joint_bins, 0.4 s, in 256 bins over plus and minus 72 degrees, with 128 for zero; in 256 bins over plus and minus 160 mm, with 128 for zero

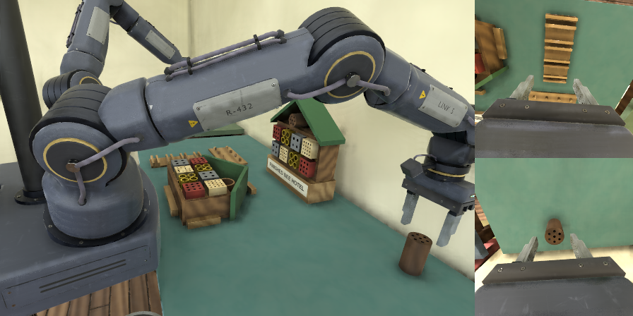R joints 23 61 9 42 -28 72 -2, 625 -424 888, 0 0 -100, 17 99 0, 66. L joints 37 25 18 100 -33 53 -11, 426 392 938, 0 0 -100, 17 99 0, 80. Torso joints 542. Base. Camera 41 -607 1201, 51 79 -35, 85 -53 4

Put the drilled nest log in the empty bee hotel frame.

128 129 128 128 128 128 127 153 128 128 128 128 128 128 128 186 128 128 128 128
